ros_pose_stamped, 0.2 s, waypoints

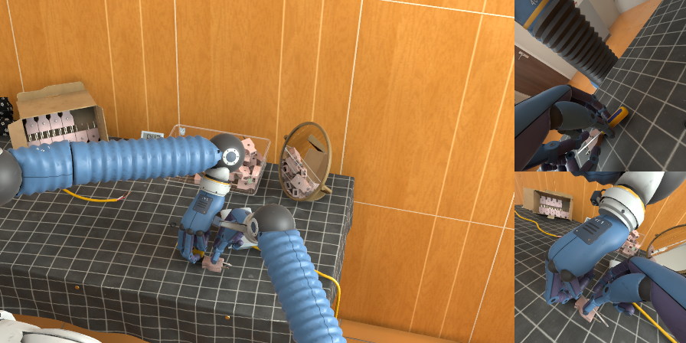R 722 -278 647, -9 49 -87, 98 19 0, 13, tips 15 19 145, 15 61 142, 6 33 83, -8 23 71. L 722 -231 636, 0 1 -100, 97 -25 -1, 11, tips 14 -28 145, 24 -55 143, 6 -53 142, -9 -36 58. Camera -521 -616 1936, 76 15 -64, 22 -97 3
right_pose: {position: {x: 0.7222, y: -0.2783, z: 0.6470}, orientation: {x: -0.616, y: -0.745, z: -0.164, w: 0.198}}
right_gripper: {position: 0.0132}
right_thumb: {thumb_x: 0.0146, thumb_y: 0.0187, thumb_z: 0.1447}
right_index: {index_x: 0.0152, index_y: 0.0608, index_z: 0.1422}
right_middle: {middle_x: 0.0060, middle_y: 0.0329, middle_z: 0.0827}
right_ring: {ring_x: -0.0085, ring_y: 0.0234, ring_z: 0.0712}
left_pose: {position: {x: 0.7218, y: -0.2311, z: 0.6356}, orientation: {x: -0.791, y: -0.612, z: 0.000, w: 0.004}}
left_gripper: {position: 0.0107}
left_thumb: {thumb_x: 0.0137, thumb_y: -0.0280, thumb_z: 0.1448}
left_index: {index_x: 0.0238, index_y: -0.0549, index_z: 0.1431}
left_middle: {middle_x: 0.0056, middle_y: -0.0526, middle_z: 0.1423}
left_ring: {ring_x: -0.0089, ring_y: -0.0361, ring_z: 0.0579}

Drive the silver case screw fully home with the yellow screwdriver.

right_pose: {position: {x: 0.7181, y: -0.2794, z: 0.6470}, orientation: {x: -0.618, y: -0.743, z: -0.161, w: 0.199}}
right_gripper: {position: 0.0171}
right_thumb: {thumb_x: 0.0117, thumb_y: 0.0155, thumb_z: 0.1434}
right_index: {index_x: 0.0150, index_y: 0.0617, index_z: 0.1421}
right_middle: {middle_x: 0.0067, middle_y: 0.0347, middle_z: 0.0809}
right_ring: {ring_x: -0.0085, ring_y: 0.0240, ring_z: 0.0704}
left_pose: {position: {x: 0.7232, y: -0.2289, z: 0.6376}, orientation: {x: -0.796, y: -0.605, z: -0.007, w: 0.005}}
left_gripper: {position: 0.0002}
left_thumb: {thumb_x: 0.0170, thumb_y: -0.0548, thumb_z: 0.1418}
left_index: {index_x: 0.0204, index_y: -0.0379, index_z: 0.1351}
left_middle: {middle_x: 0.0052, middle_y: -0.0432, middle_z: 0.1379}
left_ring: {ring_x: -0.0088, ring_y: -0.0354, ring_z: 0.0577}
